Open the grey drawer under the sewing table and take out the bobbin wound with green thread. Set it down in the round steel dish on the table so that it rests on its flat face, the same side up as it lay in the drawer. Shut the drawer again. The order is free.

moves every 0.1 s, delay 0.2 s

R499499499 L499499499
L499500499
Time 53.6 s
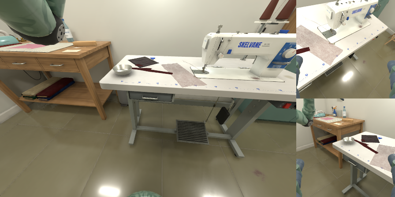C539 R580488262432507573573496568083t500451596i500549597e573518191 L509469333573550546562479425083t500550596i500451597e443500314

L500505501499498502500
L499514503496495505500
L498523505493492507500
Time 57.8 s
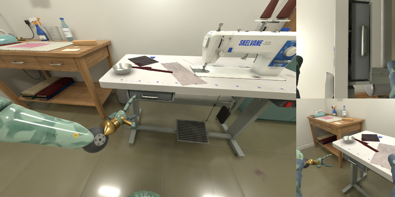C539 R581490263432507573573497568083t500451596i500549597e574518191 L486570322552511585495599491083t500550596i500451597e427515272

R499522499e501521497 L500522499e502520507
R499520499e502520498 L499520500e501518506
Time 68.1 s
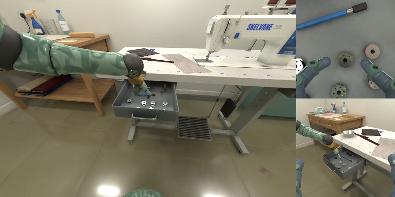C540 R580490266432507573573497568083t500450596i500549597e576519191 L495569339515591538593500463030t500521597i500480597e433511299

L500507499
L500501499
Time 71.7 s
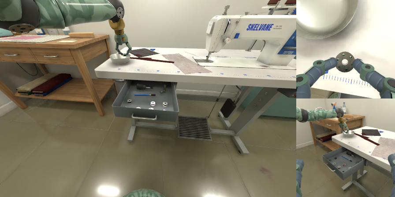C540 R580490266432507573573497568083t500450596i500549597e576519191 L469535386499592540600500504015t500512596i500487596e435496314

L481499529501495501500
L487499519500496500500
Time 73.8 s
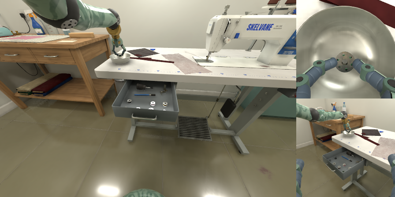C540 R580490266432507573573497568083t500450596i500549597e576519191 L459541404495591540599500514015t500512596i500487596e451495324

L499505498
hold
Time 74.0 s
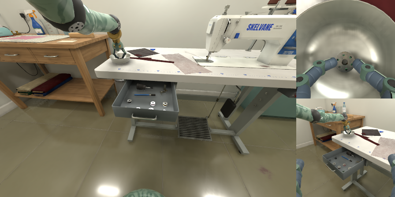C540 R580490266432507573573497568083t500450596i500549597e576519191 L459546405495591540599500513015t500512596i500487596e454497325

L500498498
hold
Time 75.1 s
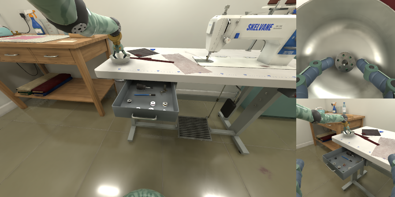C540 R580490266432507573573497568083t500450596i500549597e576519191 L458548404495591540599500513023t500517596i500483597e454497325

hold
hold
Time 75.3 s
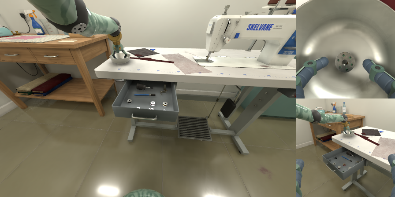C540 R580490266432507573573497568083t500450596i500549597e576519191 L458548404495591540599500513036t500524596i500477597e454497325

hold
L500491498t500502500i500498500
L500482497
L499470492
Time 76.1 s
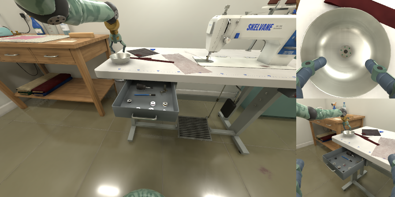C540 R580490266432507573573497568083t500450596i500549597e576519191 L459535401495591541599500513040t500526596i500475597e446493323

L503501474504505499500e483521477
L502501472505505498500
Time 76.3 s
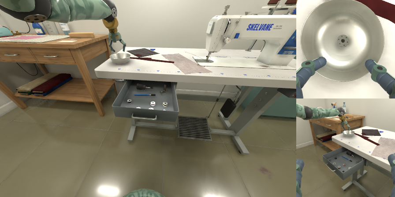C540 R580490266432507573573497568083t500450596i500549597e576519191 L460534396498590544600498509040t500526596i500475597e439492319

L505505459507507497500
L507510445510510497500
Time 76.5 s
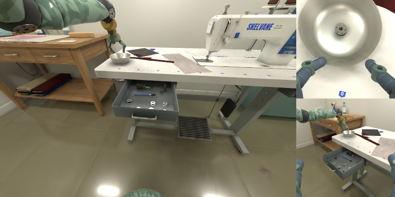C540 R580490266432507573573497568083t500450596i500549597e576519191 L461534390500588547600497506040t500526596i500475597e435496314

L508512438511510497500
L508512437511510497500e484520436
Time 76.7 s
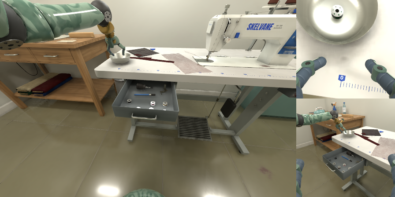C540 R580490266432507573573497569083t500450596i500549597e576519191 L462536380505585552600494499040t500526596i500475597e431502306

L509512437512510497500e488513434
L509513437512510498500
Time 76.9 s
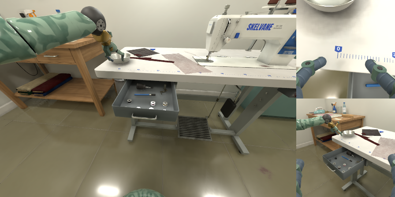C540 R580489266432507573573496568083t500450596i500549597e576519191 L464539367511580559599493492040t500526596i500475597e427509292

L509513438512510498500
L509513439512510497500
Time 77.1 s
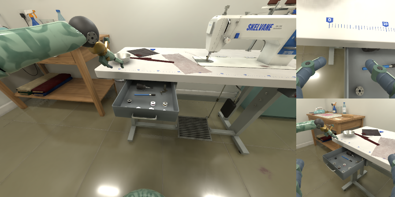C540 R580490266432507573573497569083t500450596i500549597e576519191 L466542353517574565598492483040t500526596i500475597e424512277

L509517440512509497500
L509521444512508498500
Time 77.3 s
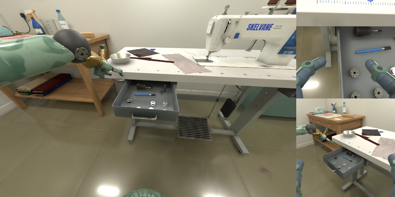C540 R580490266432507573573497568083t500450596i500549597e576519192 L468544340523568570597493475040t500526596i500475597e424513261

L509529454512508499500
L508536463512508499500
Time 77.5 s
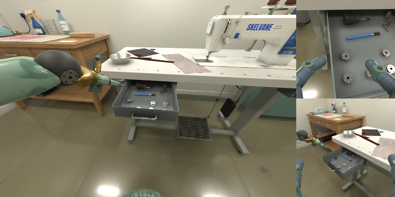C539 R580490266432507573573497568083t500450596i500549597e576519192 L470548327529561574595494468040t500526596i500475597e427511245

L507536472511506498500
L506532481509505498500
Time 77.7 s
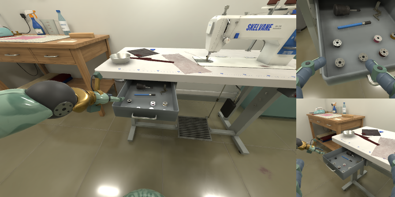C539 R580490266432507573573497568083t500450596i500549597e576519192 L473555318533554578593497462040t500526596i500475597e432509234

L505522498505504499500
L503511514502502500500
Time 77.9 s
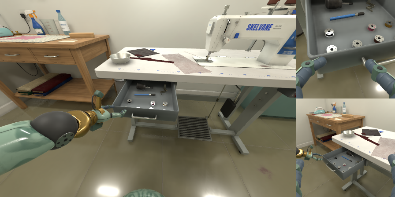C539 R580490266432507573573497568083t500450596i500549597e576519192 L474563313537547580591499458040t500526596i500475597e436510229

L503504526501500499500
L503501532501500499500
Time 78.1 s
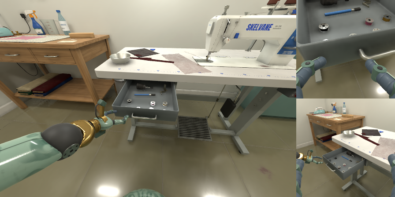C539 R580490266432507573573497568083t500450596i500549597e576519192 L476567313540544580590500456040t500526596i500475597e437512230

L504500541502500499500i500498501
L505499550502500499500
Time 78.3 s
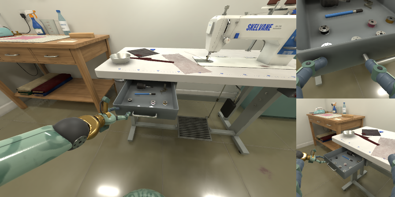C539 R580490266432507573573496568083t500450596i500549597e576519192 L476568319540543581590500456039t500526596i500476596e437515234

L506499553502500499500i500497501
L506499553502500499500i500496501
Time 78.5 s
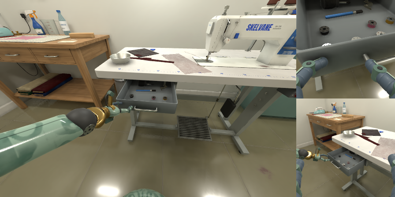C539 R580490266432507573573497568083t500450596i500549597e576519192 L477568329540542581590500456038t500526596i500477596e437519241

L505499552502500499500i500496501
L505498551i500495501
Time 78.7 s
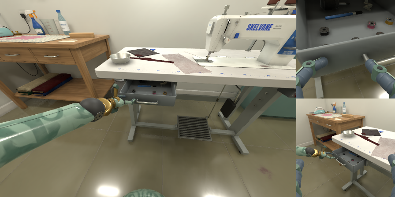C539 R580490266432507573573497568083t500450596i500549597e576519192 L478568337540541582590500456038t500526596i500477596e437523250

L504498544501500499500
L503498536502500499500i500494501
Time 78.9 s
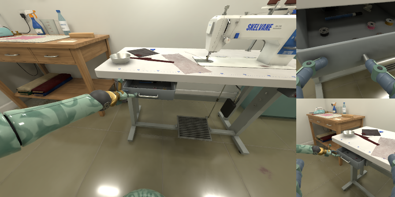C539 R580490266432507573573497568083t500450596i500549597e576519192 L480568351541539582590500456038t500526596i500477596e438526260

L502498525
L501498516i500493501
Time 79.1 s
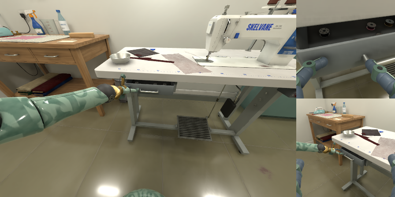C539 R580490266432507573573497568083t500450596i500549597e576519192 L481568359541539583590500456038t500526596i500477596e439527269

L500499510i500493501
L500499507i500492501
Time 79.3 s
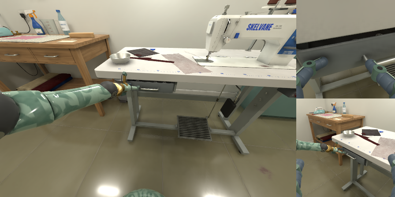C539 R580490266432507573573497568083t500450596i500549597e576519192 L481568364541538583590500456038t500526596i500477596e440527274

L500499506
L500499505i500491501
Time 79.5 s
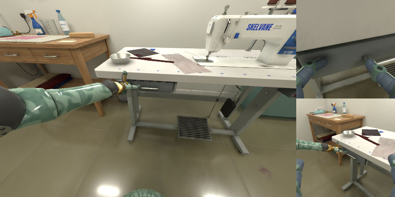C539 R580490266432507573573497568083t500450596i500549597e576519192 L481568366541538583590500456038t500526596i500477596e440527277

L500499505
L500499505i500490501
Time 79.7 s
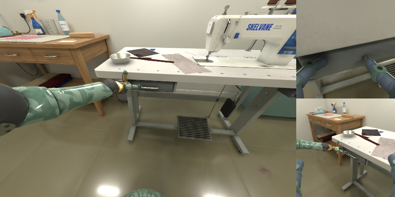C539 R580490266432507573573497568083t500450596i500549597e576519192 L481568367541538583590500456038t500526596i500477596e440527278

Li500489501
Li500488502
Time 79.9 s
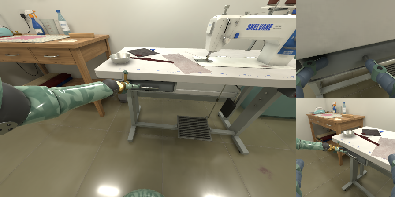C539 R580490266432507573573496568083t500450596i500549597e576519192 L481568367541538583590500456037t500526596i500478596e440527279

Li500487502
Li500486502
L500498502t500505500i500480501
L499497495t500511500i500472498
L498497485t500510500i500469497
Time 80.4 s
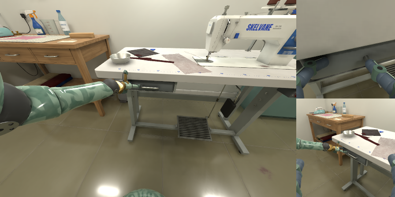C539 R580490266432507573573497568083t500450596i500549597e576519192 L481568368540538583590500456037t500526596i500478596e441527279

L496496469i500473495
L495494456i500498499
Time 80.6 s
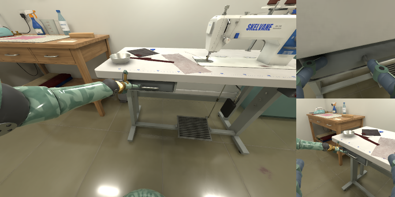C539 R580490266432507573573497568083t500450596i500549597e576519192 L481567366541538583590500456047t500530597i500472597e440527278

L494493455i500511502
L495494462i500515503
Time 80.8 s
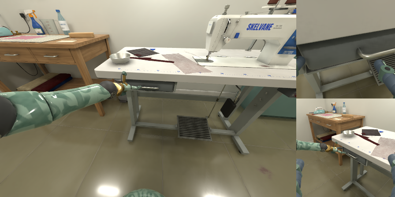C540 R580490266432507573573497568083t500450596i500549597e576519191 L481567360541538583590500456074t500536596i500451595e439527271

L497497473
L498498484
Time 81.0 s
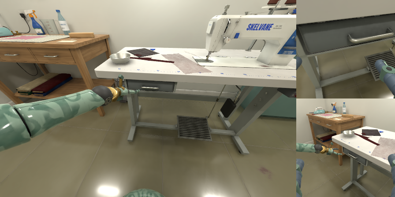C540 R580490266432507573573496568083t500450596i500549597e576519192 L479566350541538583590500456072t500536596i500453595e438526261

L498499493
L499499498
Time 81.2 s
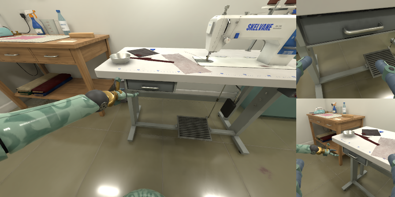C539 R580490266432507573573497568083t500450596i500549597e576519192 L479565345541538583590500456065t500537596i500460597e437525255

hold
hold
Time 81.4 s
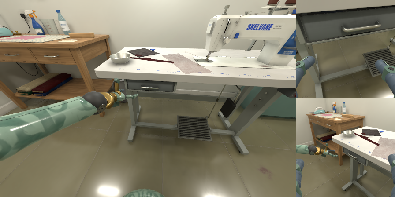C539 R580490266432507573573497568083t500450596i500549597e576519192 L479565342541538583590500456062t500536596i500463597e437524254

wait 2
L499500500
L499501501
hold
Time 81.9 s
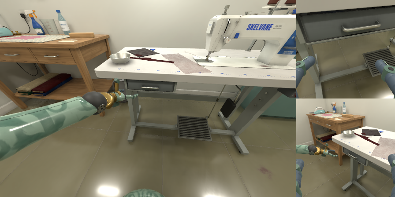C539 R580490266432507573573497568083t500450596i500549597e576519192 L479565342541538583590500456062t500536596i500463597e437524254

hold
hold
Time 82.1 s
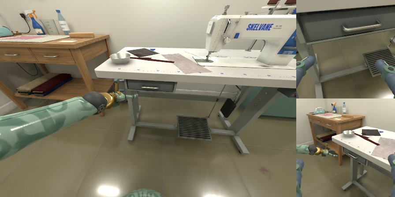C539 R580490266432507573573497568083t500450596i500549597e576519192 L479565343541538583590500456062t500536596i500463597e437524254

hold
hold
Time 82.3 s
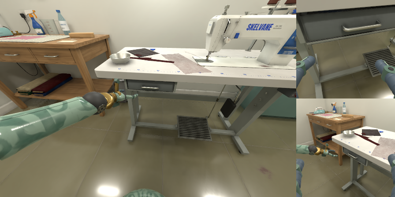C539 R580490266432507573573497568083t500450596i500549597e576519192 L479565343541538583590500456062t500536596i500463597e437524254

hold
hold
